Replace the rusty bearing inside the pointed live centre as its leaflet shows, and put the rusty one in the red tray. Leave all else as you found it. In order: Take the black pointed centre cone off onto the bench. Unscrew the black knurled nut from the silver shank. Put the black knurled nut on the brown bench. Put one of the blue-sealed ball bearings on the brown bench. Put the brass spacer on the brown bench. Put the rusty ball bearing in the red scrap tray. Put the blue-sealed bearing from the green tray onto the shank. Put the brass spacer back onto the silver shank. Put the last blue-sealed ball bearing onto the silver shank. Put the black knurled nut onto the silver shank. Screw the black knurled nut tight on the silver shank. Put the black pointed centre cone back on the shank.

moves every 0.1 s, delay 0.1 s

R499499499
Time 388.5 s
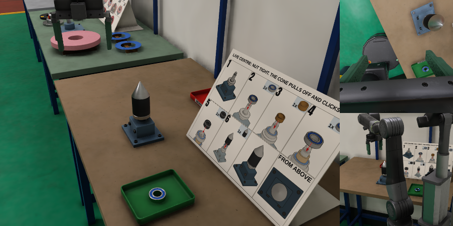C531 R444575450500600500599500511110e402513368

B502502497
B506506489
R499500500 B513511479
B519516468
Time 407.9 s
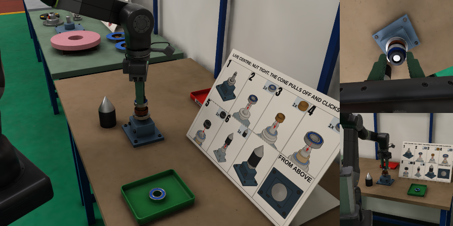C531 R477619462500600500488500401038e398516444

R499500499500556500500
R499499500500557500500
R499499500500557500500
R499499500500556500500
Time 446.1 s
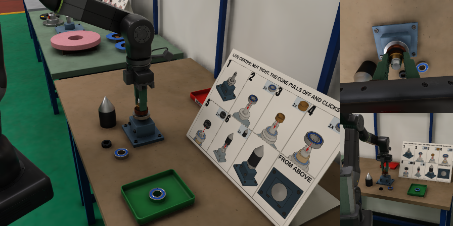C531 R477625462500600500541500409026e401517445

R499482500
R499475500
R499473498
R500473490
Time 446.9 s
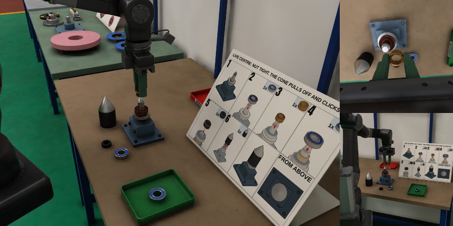C531 R478611454500600500541500409026e395515440

R504533459
R503541467
R502545475
R501544484
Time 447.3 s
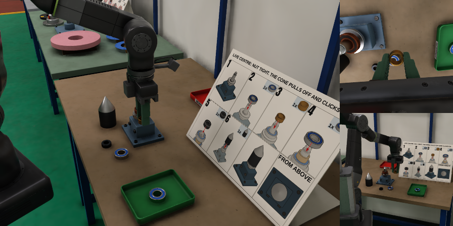C531 R480625436500600501541501409026e402516438

R500540491
R499534496
R499527499
R499519500
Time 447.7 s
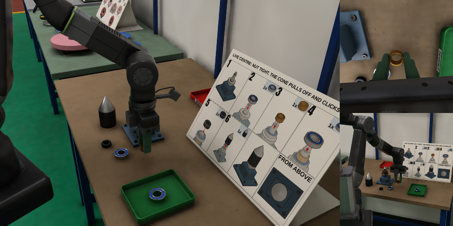C531 R481642431500600500541500409026e414521438

R499514501
R499507501
R499503500500500500516
hold
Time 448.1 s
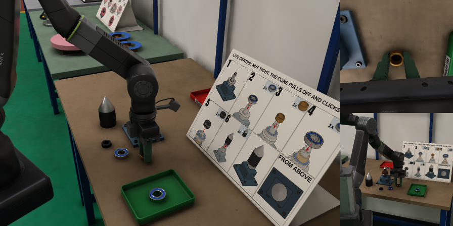C531 R481649431500600500541500409026e418523438

hold
hold
hold
hold
R499491501
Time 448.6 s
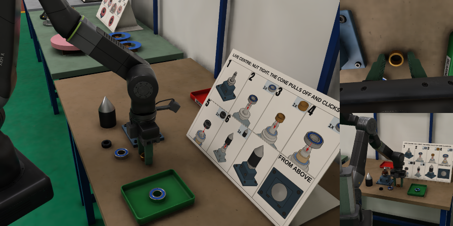C531 R481649431500600500541500409042e418523438

R499482501500500500513
R499474501
R498468502
R498460506
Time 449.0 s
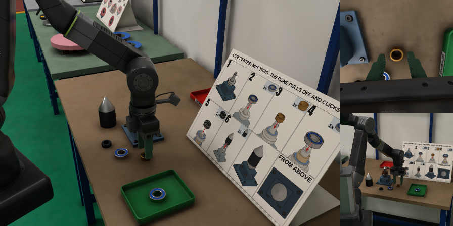C531 R481643431500600500541500409042e414521438

R498454511
R497454518
R496456525
R495462534
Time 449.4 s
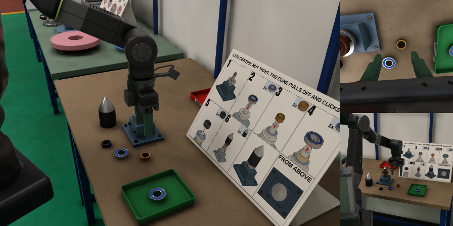C531 R480625436500600500541500409055e402516438

R494469540
R494481543
R494491542
R496506533
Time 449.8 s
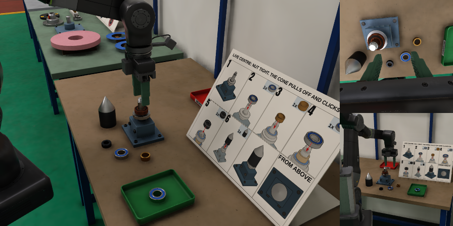C531 R478611452500600500541500409055e395515440

R497517522
R498523511
R499524503
R499525500
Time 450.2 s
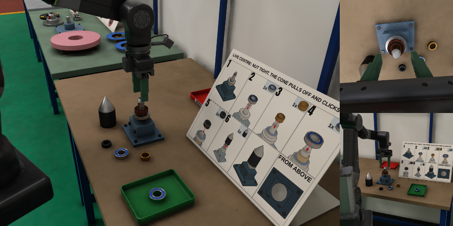C531 R477617462500600500541500409055e397516444

R499523500
R499518500
R499512499
R499506499
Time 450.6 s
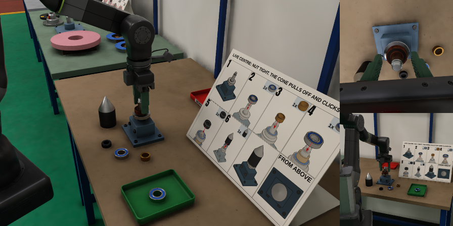C531 R477627462500600500541500409055e402517446

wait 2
R499499500500500500460
R499499500500500500460
R499500500500500500460
hold
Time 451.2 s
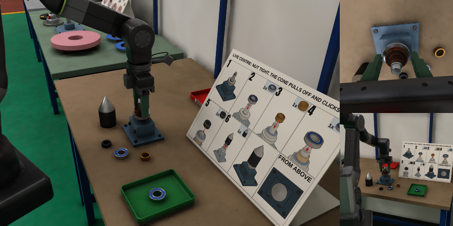C531 R477628462500600500541500409055e403517446

R499499500500500500460
R499499500500500500490
R499499500500500499490
R499499500500500499490
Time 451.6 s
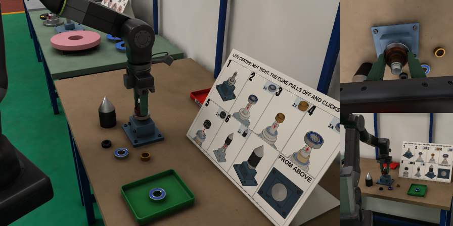C531 R477629462500600500541500409041e403517446

R499499500500500500500
hold
hold
hold
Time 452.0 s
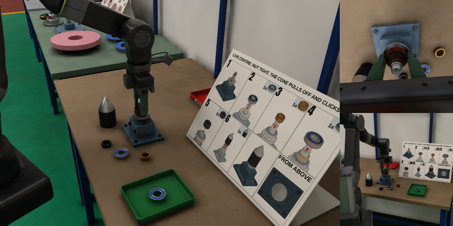C531 R477629462500600500541500409041e403517446

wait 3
R499491500
R499481500
R499474500
R499471500
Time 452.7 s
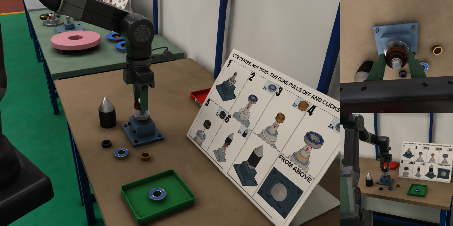C531 R477624462500600500541500409041e401517445

R501470501
R505470505
R517474515500499500500
R530480525
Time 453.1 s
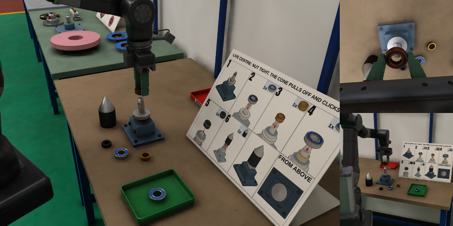C531 R479611464500600500541500409041e396515444

R538489531500498500500
R541496533
R542501534500498500500
R542504535
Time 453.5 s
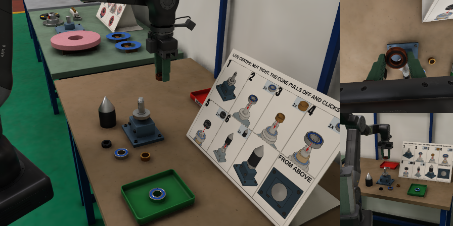C531 R495607477500600500543500410041e409520451

R542507535501498499500
R541510534
R540514533501498499500
R539517533
